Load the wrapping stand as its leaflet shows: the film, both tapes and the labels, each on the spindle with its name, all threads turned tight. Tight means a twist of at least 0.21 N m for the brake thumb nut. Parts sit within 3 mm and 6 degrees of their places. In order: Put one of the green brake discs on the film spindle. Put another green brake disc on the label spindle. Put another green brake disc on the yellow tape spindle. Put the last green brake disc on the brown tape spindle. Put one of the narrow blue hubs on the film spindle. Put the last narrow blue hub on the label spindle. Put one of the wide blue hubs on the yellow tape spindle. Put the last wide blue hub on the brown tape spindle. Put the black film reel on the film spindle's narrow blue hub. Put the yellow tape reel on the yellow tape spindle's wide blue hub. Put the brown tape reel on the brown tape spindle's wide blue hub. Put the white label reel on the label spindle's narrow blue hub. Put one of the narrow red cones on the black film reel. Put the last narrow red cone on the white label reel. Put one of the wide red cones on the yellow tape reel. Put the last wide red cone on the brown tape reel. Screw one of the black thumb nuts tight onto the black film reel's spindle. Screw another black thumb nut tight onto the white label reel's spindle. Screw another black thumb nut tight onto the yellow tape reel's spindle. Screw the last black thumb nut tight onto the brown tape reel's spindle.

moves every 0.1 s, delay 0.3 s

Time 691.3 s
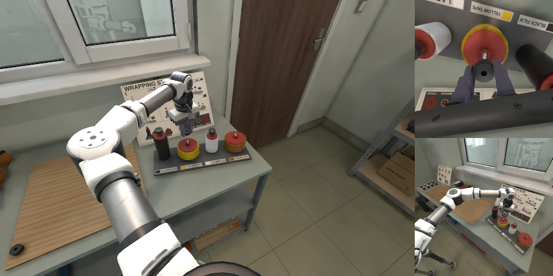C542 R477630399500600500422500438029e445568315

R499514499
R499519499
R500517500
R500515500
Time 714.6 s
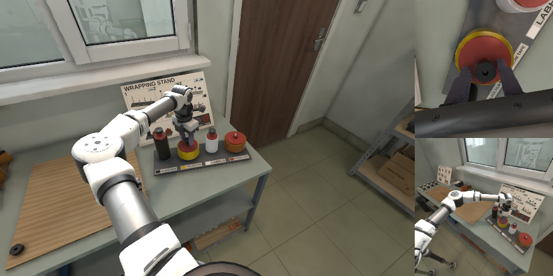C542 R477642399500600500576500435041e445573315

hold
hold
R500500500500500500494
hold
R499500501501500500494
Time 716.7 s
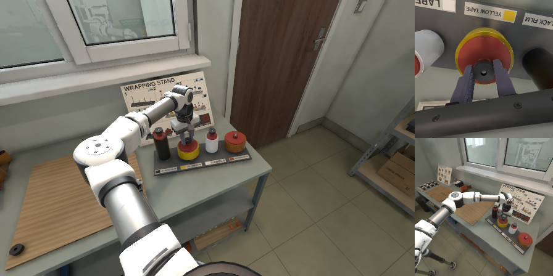C542 R477642399500600500408500461029e444575315

R498500501501559501500
R498500501501559501500
R498500501501559501500
R498500501502560500500
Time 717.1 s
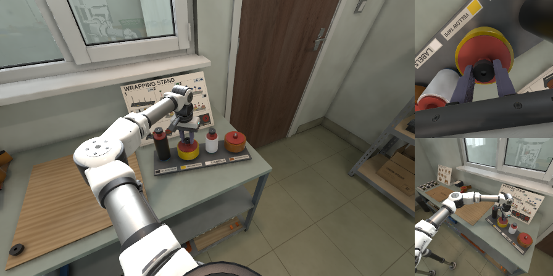C542 R477642399500600499409501542029e444576315

R498500501502560500500
R498500501502559501500
R498501501501559501500
R498501501501559501504
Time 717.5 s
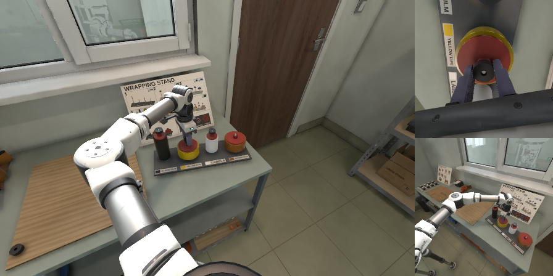C542 R477642399501600500469501595029e444576315

R498501501501560501500
R498501501502560501500
R498501501502560500500
R498501501502559500500
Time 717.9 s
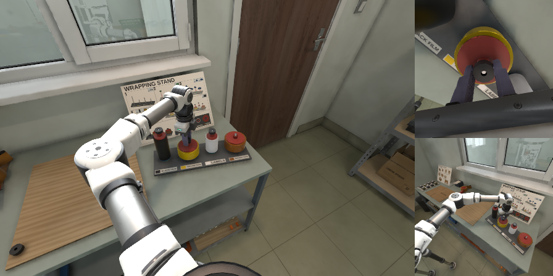C542 R477642399500600499548501588029e444577315

R498501501501559500500
R498501501502559500500
R498501501502547500500
R498501501501526500500
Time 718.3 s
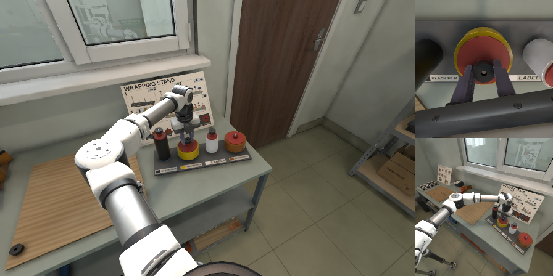C542 R477642399500600499597500524029e444577315

hold
hold
hold
R498501501500499501512
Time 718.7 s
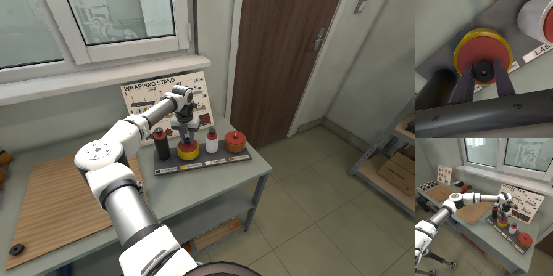C542 R477642399501600500598499481029e444577315

hold
hold
hold
hold
hold
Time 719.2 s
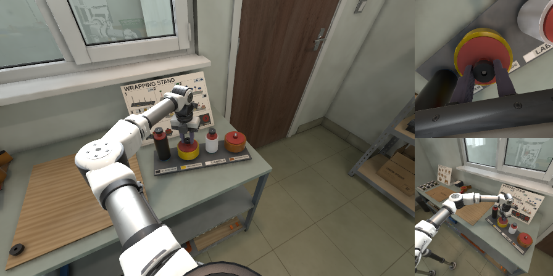C542 R477642399500600500598500481041e444577315

R500500499500488500500
R500500500500466499500
R500500500500448499500e499503500
R500500500499441499500
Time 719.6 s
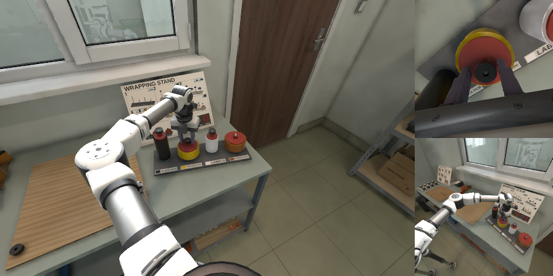C542 R477643399500600500599500486041e444577315

R500500500499440500500
R500500500499440500500
R501499500500441500500
R500500500500441499500
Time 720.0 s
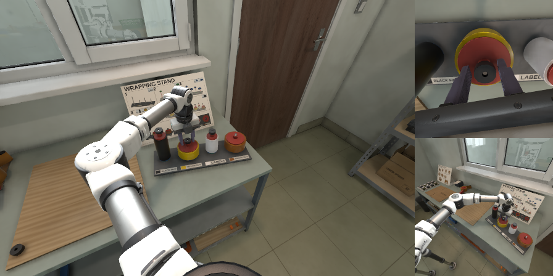C542 R477643399500600500581500558041e444578315

R500500500499441499500
R500500500499440499500
R500500500499440499500
R500500500499440500500
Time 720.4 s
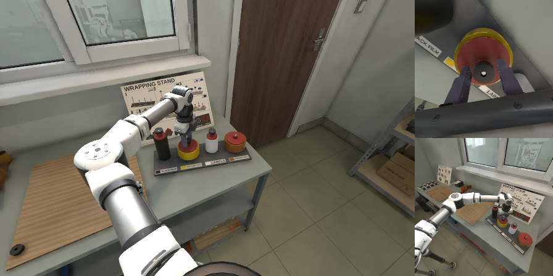C542 R477643399500600500513500599041e444577315

R500500500499441500500
R501500500500441500500
R500500500500441499500e498502498
R499500500500440499500
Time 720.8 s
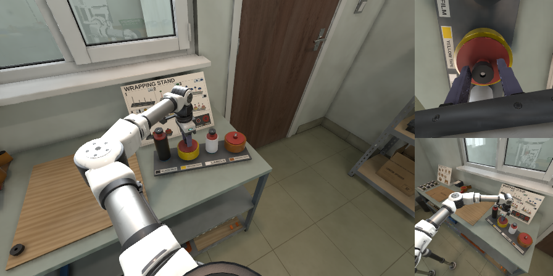C542 R477643399500600499436500577041e444576315

R500500500499440499500
R500500500499440500500
R500500500499441500500
R500500500499441499500
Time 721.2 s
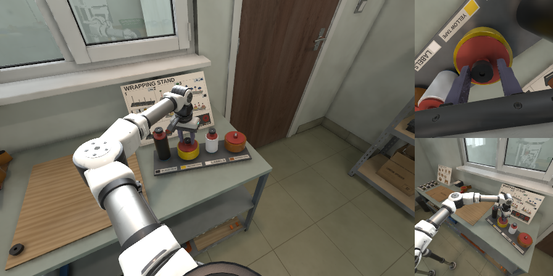C542 R477642399500600500400500505041e444576315

R500500500499441499500
R500500500499440500500
R500500500499440500500
R501500500500440500500e499501499
